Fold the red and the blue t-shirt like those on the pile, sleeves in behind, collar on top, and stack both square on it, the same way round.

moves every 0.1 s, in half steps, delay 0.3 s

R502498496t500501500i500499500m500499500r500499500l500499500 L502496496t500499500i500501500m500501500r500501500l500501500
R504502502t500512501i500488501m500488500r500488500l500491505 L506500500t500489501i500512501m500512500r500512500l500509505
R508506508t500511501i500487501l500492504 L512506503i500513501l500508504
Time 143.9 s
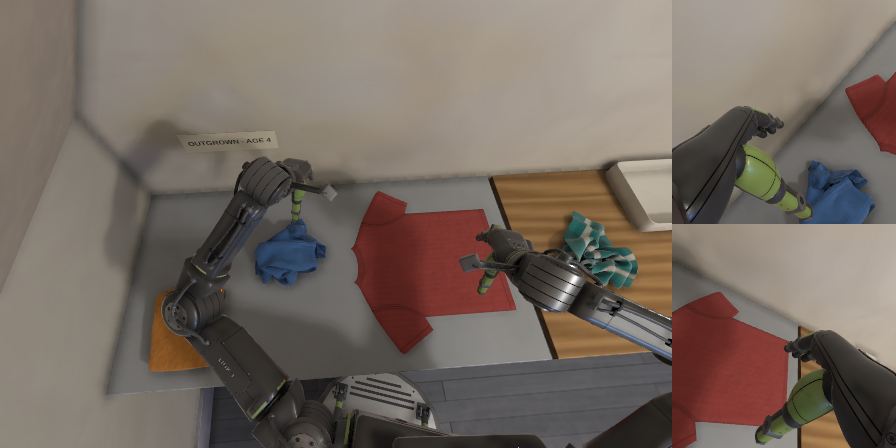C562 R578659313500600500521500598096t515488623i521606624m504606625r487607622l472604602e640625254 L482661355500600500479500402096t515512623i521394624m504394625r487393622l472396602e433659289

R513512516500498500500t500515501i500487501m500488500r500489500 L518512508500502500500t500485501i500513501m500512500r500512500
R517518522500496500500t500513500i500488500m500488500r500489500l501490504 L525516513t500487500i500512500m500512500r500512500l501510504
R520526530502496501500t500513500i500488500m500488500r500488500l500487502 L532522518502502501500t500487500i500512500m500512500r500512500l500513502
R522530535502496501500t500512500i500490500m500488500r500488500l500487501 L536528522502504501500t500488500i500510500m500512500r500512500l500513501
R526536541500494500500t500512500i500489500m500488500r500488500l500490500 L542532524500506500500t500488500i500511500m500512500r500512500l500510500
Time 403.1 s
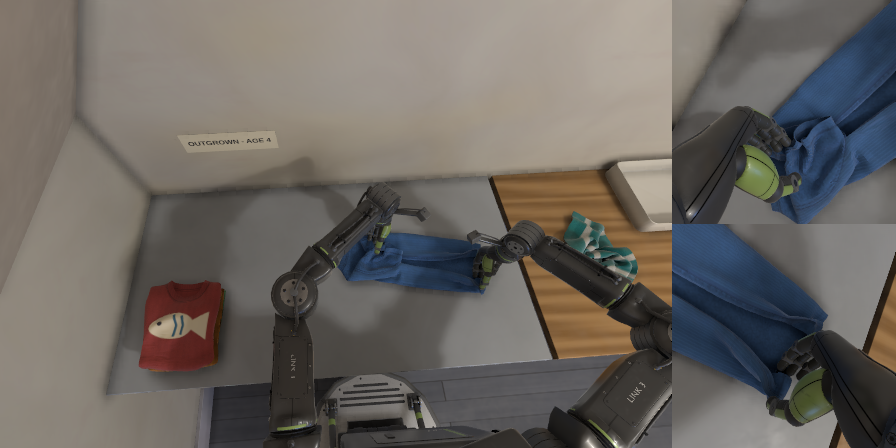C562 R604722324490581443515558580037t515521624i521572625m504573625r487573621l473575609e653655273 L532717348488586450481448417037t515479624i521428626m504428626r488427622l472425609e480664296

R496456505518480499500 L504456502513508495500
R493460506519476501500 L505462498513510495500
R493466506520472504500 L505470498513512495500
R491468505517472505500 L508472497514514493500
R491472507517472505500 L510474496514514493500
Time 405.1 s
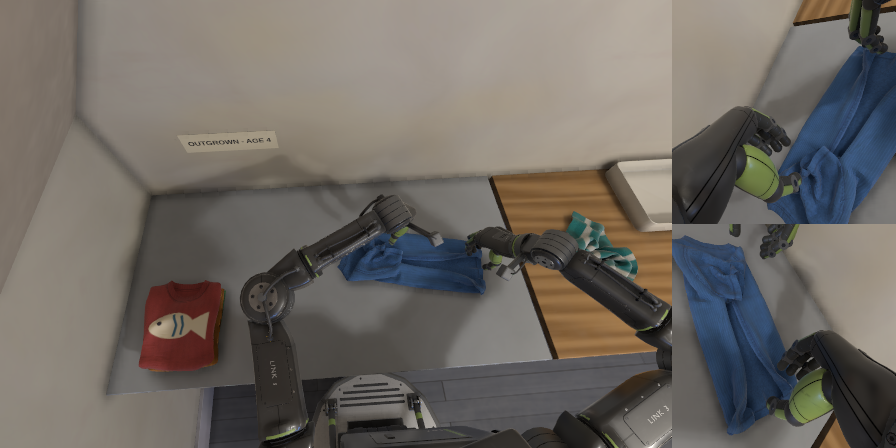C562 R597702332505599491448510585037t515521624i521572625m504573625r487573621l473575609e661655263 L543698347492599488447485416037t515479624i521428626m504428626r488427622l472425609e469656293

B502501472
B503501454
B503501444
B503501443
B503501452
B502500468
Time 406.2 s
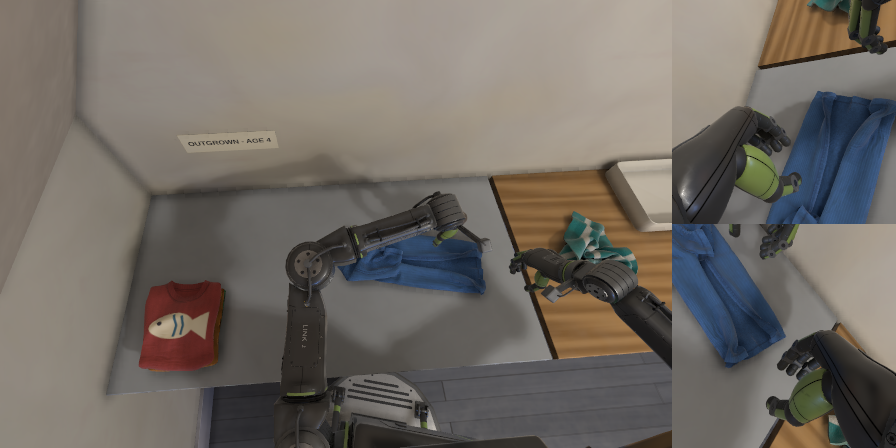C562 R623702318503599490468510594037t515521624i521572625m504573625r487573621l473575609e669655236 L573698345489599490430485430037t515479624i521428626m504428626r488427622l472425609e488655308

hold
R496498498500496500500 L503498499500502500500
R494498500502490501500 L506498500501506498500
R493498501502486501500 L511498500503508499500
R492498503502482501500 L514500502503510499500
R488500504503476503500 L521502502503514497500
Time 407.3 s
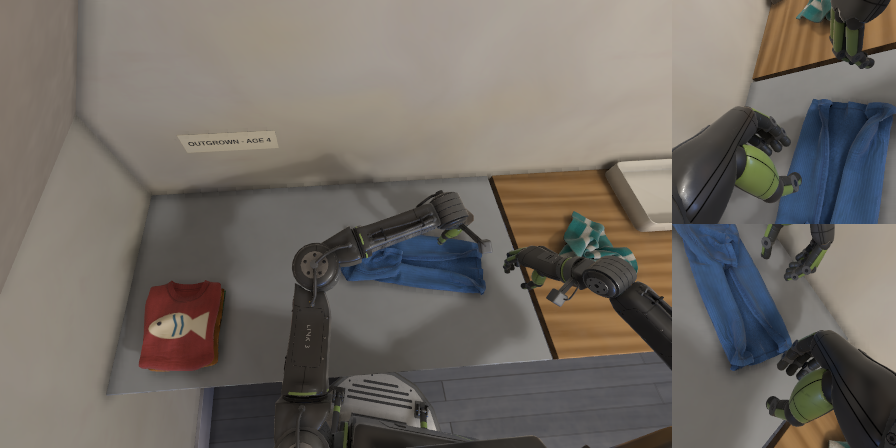C562 R620703320503600493449508586037t515521624i521572625m504573625r487573621l473575609e669657238 L578699347490599494422488438037t515479624i521428626m504428626r488427622l472425609e492657308

R481508505504466502500 L532512502503518497500
R481508505505466504500e492502518 L534514501503518497500
R480510502505468504500e492504520 L534516501503518497500
R479510504503468503500 L532516500503518497500
R477512503501466503500 L532516500503518497500
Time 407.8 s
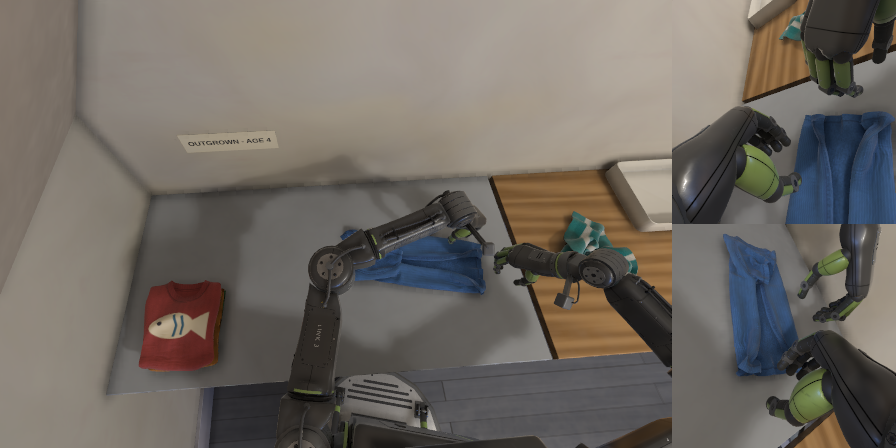C562 R616705322502600497425504566037t515521624i521572625m504573625r487573621l473575609e668660243 L587702348492600498413492452037t515479624i521428626m504428626r488427622l472425609e500662308

R477512503501468503500 L535520499503518497500
R477514503503468503500 L535522499503518497500
R477516503503470503500 L533524499503516497500
R479514504501474503500 L529524499501512498500
R481512503499478502500 L522520498501510498500
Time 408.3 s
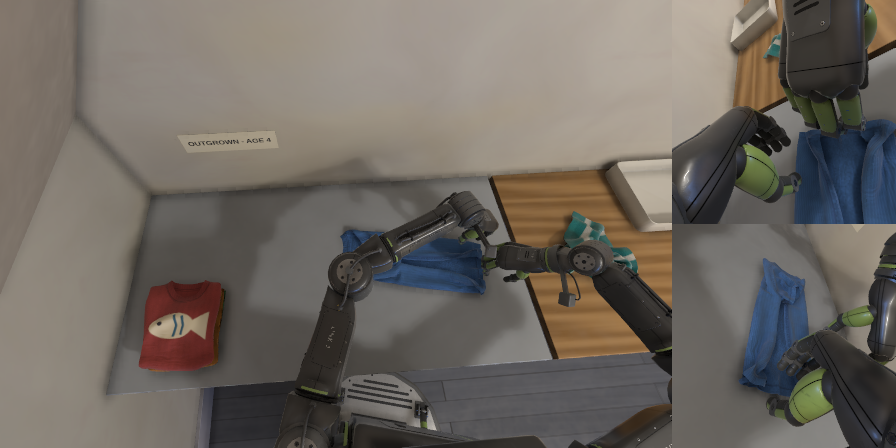C562 R610709323499600500408499540037t515521624i521572625m504573625r487573621l473575609e665662249 L597708349494600502406495467037t515479624i521428626m504428626r488427622l472425609e510667306

R485508500499484502500 L515516500503508499500
R487506499502490501500 L511510500503506499500
L505504498500504500500
R496498498500498500500
hold
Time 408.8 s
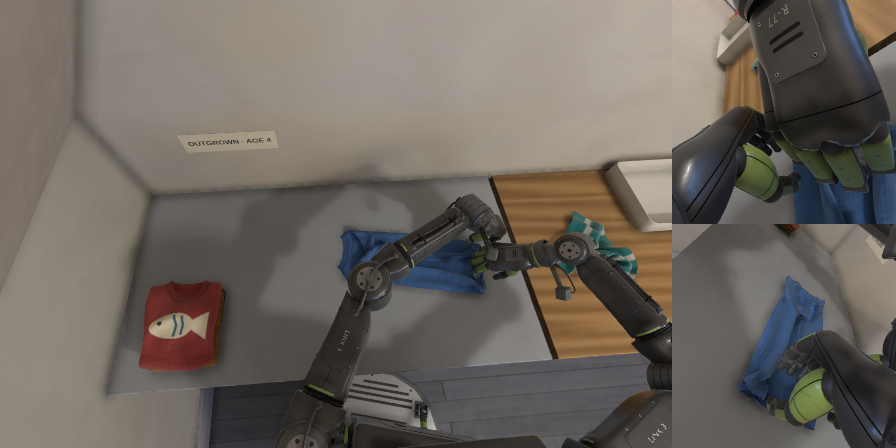C562 R605713325497600500402497518037t515521624i521572625m504573625r487573621l473575609e661665256 L604714349496600504402496478037t515479624i521428626m504428626r488427622l472425609e520671303

hold
hold
hold
R495506496 L499504497
R493516495 L500514496501500498500
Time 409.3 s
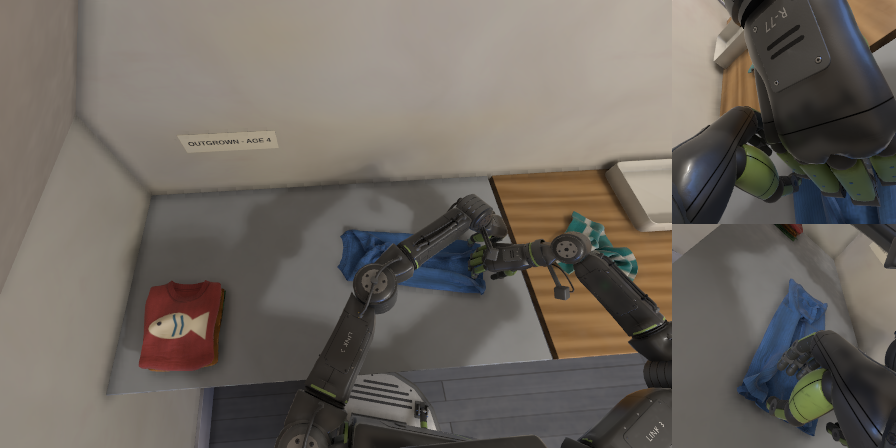C562 R605713325496600501401496516037t515521624i521572625m504573625r487573621l473575609e661666257 L605715349495600504402496480037t515479624i521428626m504428626r488427622l472425609e522671302

R491524496e499504502 L500524496501502498500
R489528495 L499528497
R491530496 L502530496501502498500
R494532498 L500532496501500498500
R496528498 L499526497
R496520498 L497520497501500498500
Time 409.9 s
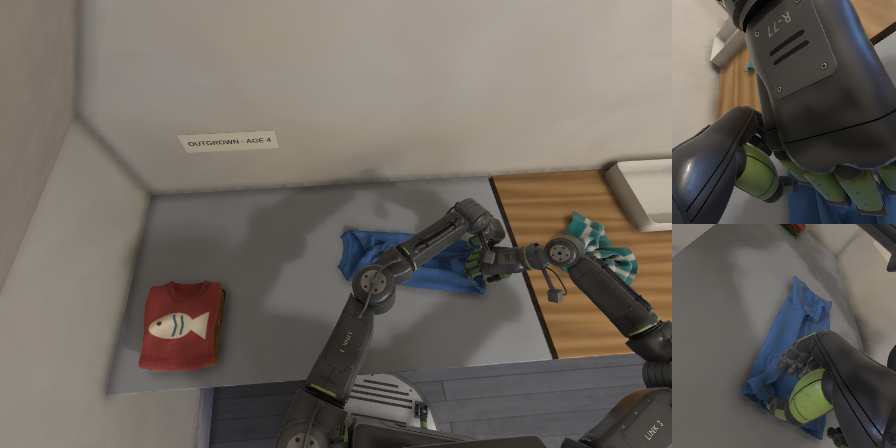C562 R604717324497600500401496516037t515521624i521572625m504573625r487573621l473575609e661667257 L606719349496600504402497481037t515479624i521428626m504428626r488427622l472425609e522674302

R499510497
L497500497
L499498497
hold
hold
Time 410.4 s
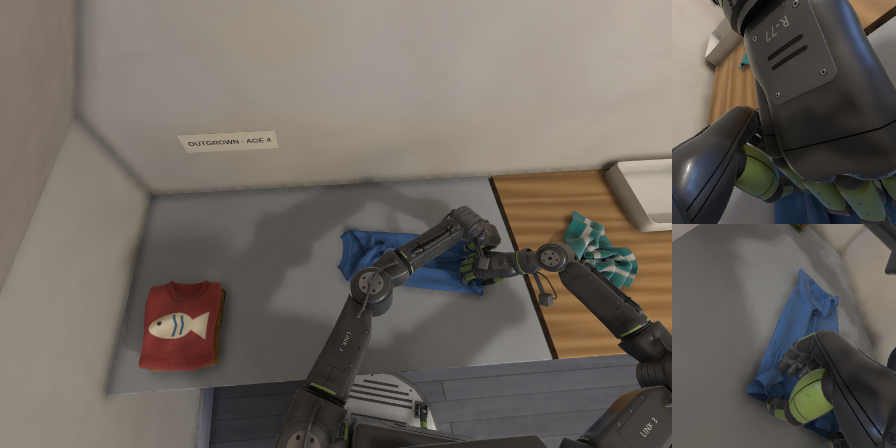C562 R603725324497600500401496516037t515521624i521572625m504573625r487573621l473575609e661670257 L606726349497600505402498482037t515479624i521428626m504428626r488427622l472425609e521678302

R498500499 L496500498
R496502498 L496504498
R496504498 L496506498
R498504499 L498504499
R498504499 L498504499
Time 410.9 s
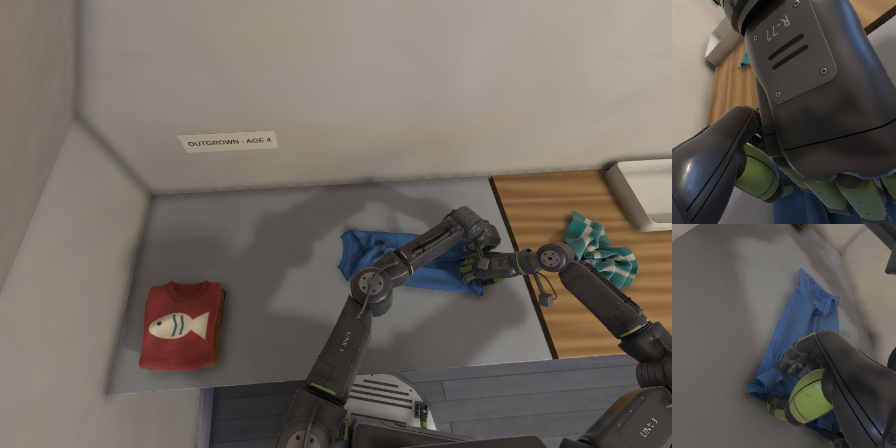C562 R603726324496600501401496516037t515521624i521572625m504573625r487573621l473575609e661670257 L606727349498600505402498482037t515479624i521428626m504428626r488427622l472425609e521678302

R498504499 L499504497
R498504499 L497504497
R498504499 L496504498
Rm500499500 L496506498
Ri500501501
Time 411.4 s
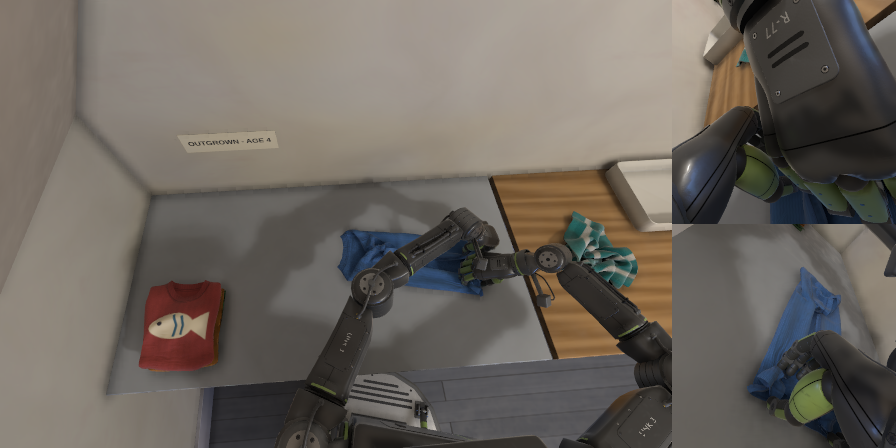C562 R603727324496600501401496516037t515521624i521572625m504573625r487573621l473575609e661671257 L606729349498600505402499481037t515479624i521428626m504428626r488427622l472425609e521680302

R498504499 L496506498m500499500
Li501500499
hold
Ri500502500
hold
Rm500501500
R499504497i500502500 Li500500501m500499501
R501506498500502506500i500503500
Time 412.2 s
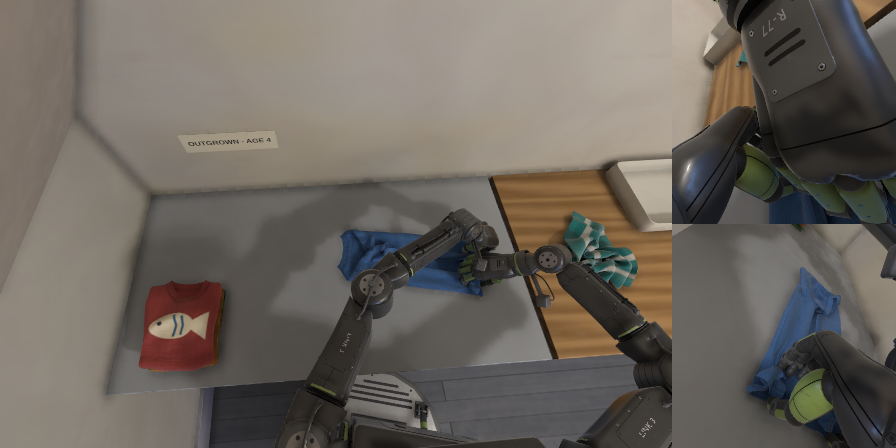C562 R603727324496600501401496516036t515521624i521572625m504572625r487573621l473575609e661671258 L606729349498600505402499481036t515479624i521428625m504428625r488427622l472425609e521680302

R501506498502502512500 Lt501499501m500498501
Ri500503501 Li499500500
R499504497501500503500
hold
hold
Rm500500501
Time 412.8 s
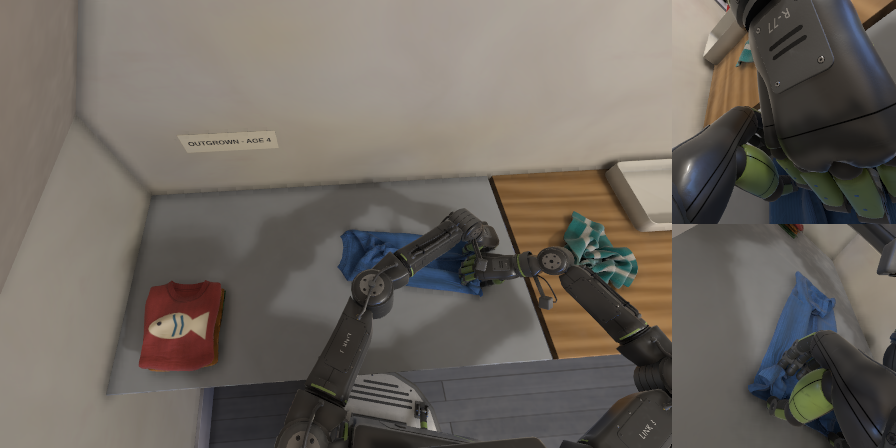C562 R603728324491600502402490517037t515521624i521573625m504573625r487573621l473575609e662673256 L607729349498600505402499481036t515479625i521428626m504428625r488427622l472425609e521680302

Ri499500500 Lt501500500
hold
Lt501500499
Rt500505500i501494500m500494500r500495500l500495500 Lt500493500i500506500m500504501r500505500l500506500
R496504498 L494506498499500502500t500494500
R494506500499500502500i501494500m500494500l500495500 L492506499m500505500r500505500l500506500
R492506499t500504500i500493499m500494499r500495500l500495500 L490506498t500494500i500506500m500505500r500505500l500505500
R494504498t500504500i500493499m500494499l500495500 L490506498t500494500i500506500m500505500r500505500l500505500
R492504499t500504500i500494500m500494500r500496500l500495500 L490504498t500494499i500506499m500505500r500505500l500505500
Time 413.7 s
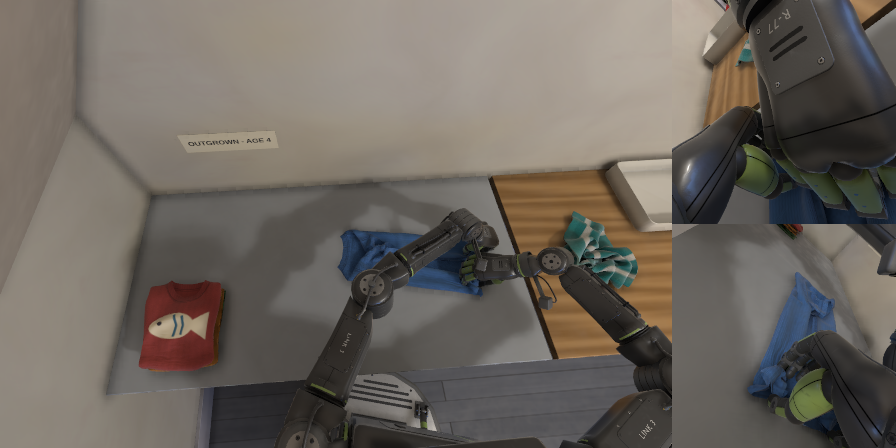C562 R602728324490599502402489517030t515524624i521570626m504568626r487569621l472571609e662673256 L606729349497600505402498482028t515475625i521432626m504431625r488431622l472430609e522680302

R492504499t500505500i500495500m500495500r500495500l500495500 L490506498t500493499i500507499m500505500r500505500l500505500
R494506500t500505500i500495500m500495500l500495500 L490506498m500504501r500505500l500505500
R494506500t500505500i500494500m500495500r500495500l500495500 Lm500504500r500505500l500505500
R492504499t500506500m500495500r500495500l500495500 L492506499t501496500i500504500m500504500r500505500l501505500
R492506499t500507500i500494500m500495500r500495500l500495500 L490506498t501496500i500504500m500505500r500505500l501505500
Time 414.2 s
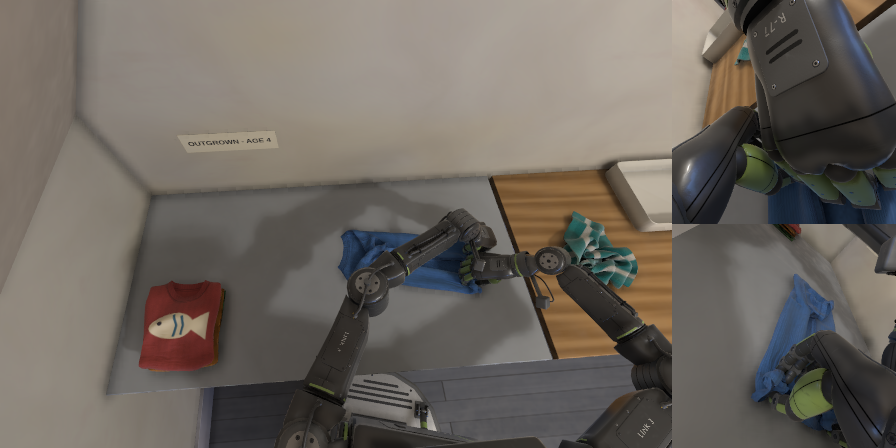C562 R601728325489599502402489517019t515528625i521563626m504561625r487563621l472564609e661674257 L605729348497600505402498482015t515469624i521439625m504438625r488438622l472437609e519680303

R492506499t501508500i500494500m500495500r500495500l500495500 L490506498t501495500i500505500r500505500l500505500
Rt501504499i500493500m500494500r500495500l500495500 L490506498t501495500i500506500m500504500r500505500l500504500
R494506498i500493499m500494499r500495500l500495500 Lt501494500i500507500m500505500r500505500l500504500
Ri500491498m500493499r500495500l501495500 Lt501493500i500508499m500505500r500506500l500505500
R499504497t502514497i499494498m500497499r500494500l501495500 L494508500t501498499i500503498m500506499
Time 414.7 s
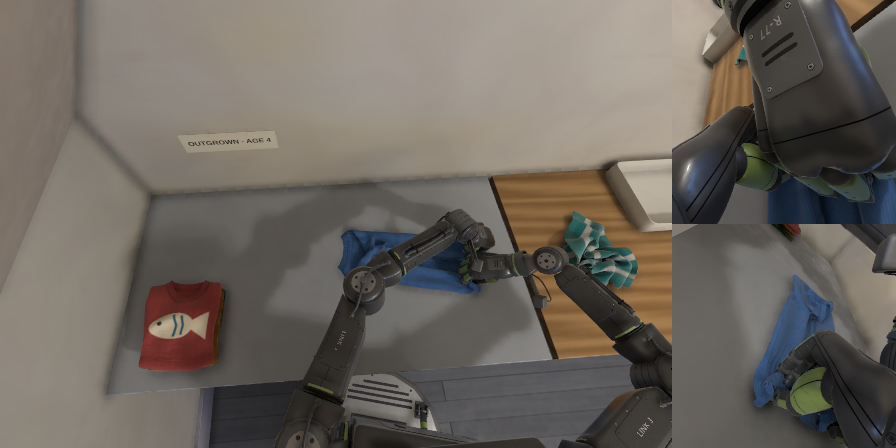C562 R599727325489599502402489517009t514531626i521556626m504554626r487555621l472556609e661673257 L603729348497600505402498482005t514464625i521443626m504445625r488446622l472445609e517680304

Rt503528491i498488495m501496497 L494508500m500507499
R499506497t505539484i497483492m501493495 Lt502486496i499509497m500504498
R499506497t506539482i498480490m501490494 L494506500t503472491i499514495m501505497
Lt505460483i498520491m501508495
Ri496481491 Lt506459480i498521490m501510494
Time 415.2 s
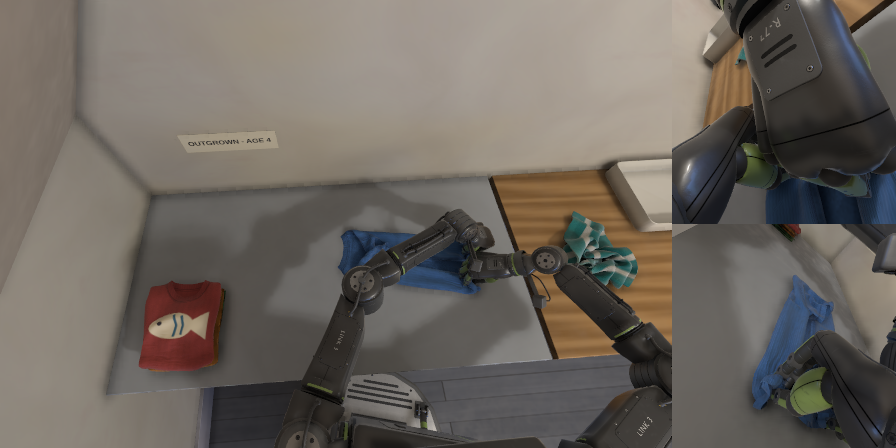C562 R599727325489599502402489517003t514534625i521552626m504552626r487547622l473549609e661673258 L603729348497600505402498482003t514467626i521448626m504450626r487453622l472451609e516680304

hold
hold
Ri498479490 Li497524489
hold
hold
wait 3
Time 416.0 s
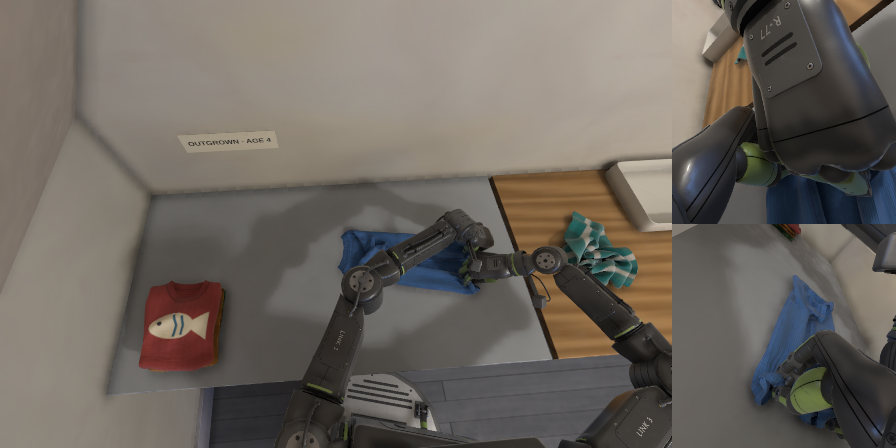C562 R599727325489599502402489517002t514536625i522552626m504552626r487547622l473549609e661673258 L603729348497600505402498482001t514463625i522446627m503448626r487452622l472451609e516680304

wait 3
R494498498499500497500 L494498500
R490490498498500495500 L487490501501502498500
R484478498499500493500 L480478502500504496500e478492510
R478466500499500491500 L473466502500506496500e469480511
R471456501498500488500 L468454500499508493500e466478514
R465452501498500488500 L462452502499510493500e457484510
R462448504499500487500 L460448503499510491500
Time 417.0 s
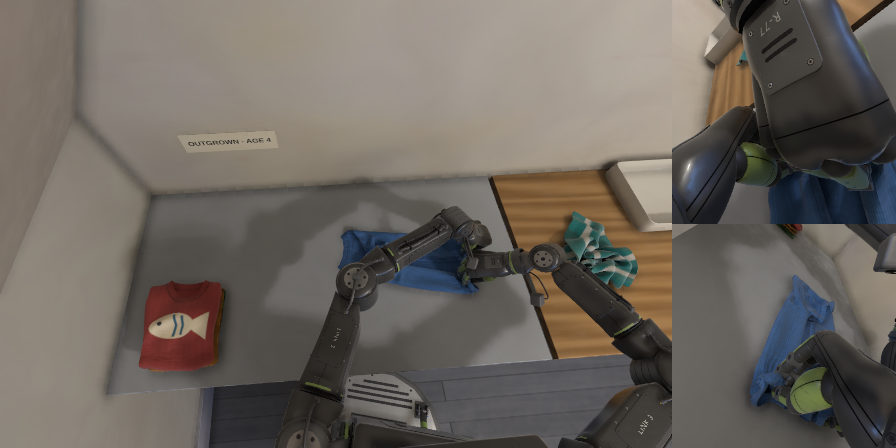C562 R597724325492600501402492518002t514536625i523552626m504552626r487547622l473549609e660672259 L600726349499600505401499484000t514462625i522446627m502448626r487452622l472451609e513680305

R459450505497502486500 L456450501499510491500
R455450505498502488500 L455450503498508490500
R453454504498502488500 L453452504499508491500
R453454504498502488500e460458529 L453454504499510491500
R450456505498502488500e455456529 L452456506499510491500t505462481
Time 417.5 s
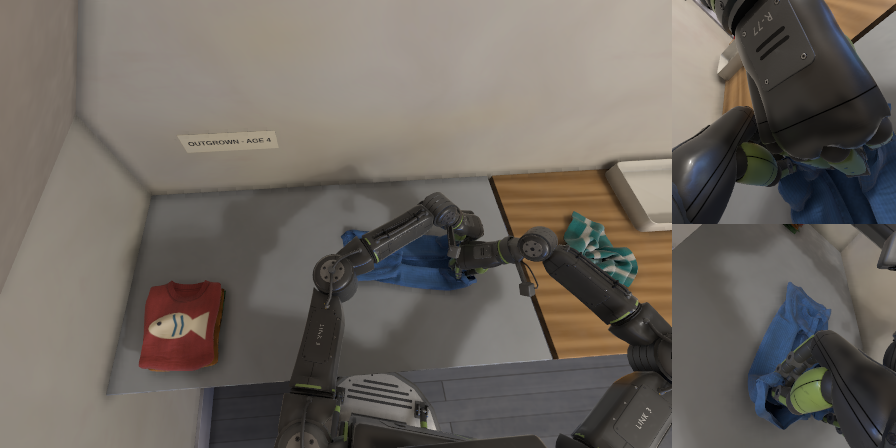C562 R588712326504600499402504518001t514536625i523552626m504552626r487547622l473549609e654663265 L590714349506600504401507492000t515462625i522446627m502448626r487452622l472451609e501675309

R448458504498502488500i496480491 L451458503498510490500
R448462504498502488500 L448460504498510490500
R448462504498500488500 L446462504498510490500
R448466504498500488500t506537482i497479490 L448464504498510490500
R453470504499502491500 L453470504499508493500
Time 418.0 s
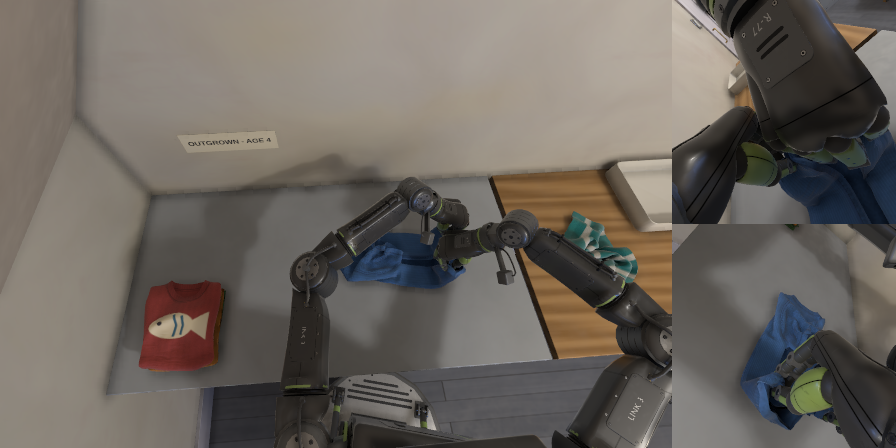C562 R575701328514599497403515520001t514536625i522552626m504552626r487547622l473549609e644652273 L578702351515599502401515500000t515462625i522446627m502448626r487452622l472451609e489674310

R460476503499502491500 L462476504499508493500
R471482501e462480512 L471482501
R480488500500500496500 L478488500499504497500
R491492501 L489492500
R496496498
